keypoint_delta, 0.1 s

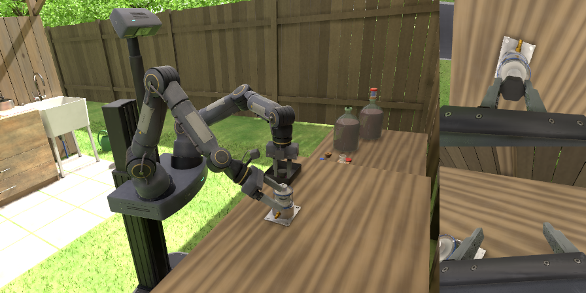R 144 515 815, 81 57 -14, -18 0 -98, 100. L 191 534 1005, 0 100 0, 93 0 -38, 36. Base. Camera 1560, -3 37 93, 100 8 0

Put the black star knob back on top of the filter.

R500500500500500500500500500 L502511492496500515505500485 B500500500
